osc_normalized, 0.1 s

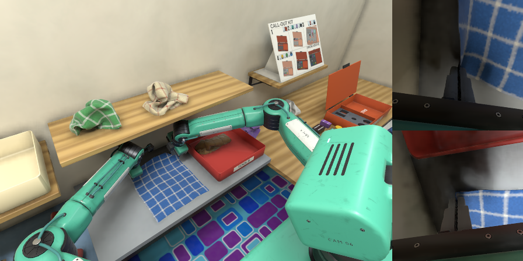R 755 -76 878, 43 0 -90, -90 -1 -43, 2. L 754 140 876, 42 0 -91, -91 -1 -42, 2. Base. Camera 65 281 1605, 64 -46 -61, -59 -81 -1

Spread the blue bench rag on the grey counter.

[-0.026, -0.001, 0.023, -0.002, -0.061, 0.001, 1.00, -0.029, -0.001, 0.028, -0.004, -0.060, 0.000, 1.00, 0.000, 0.000, 0.000]
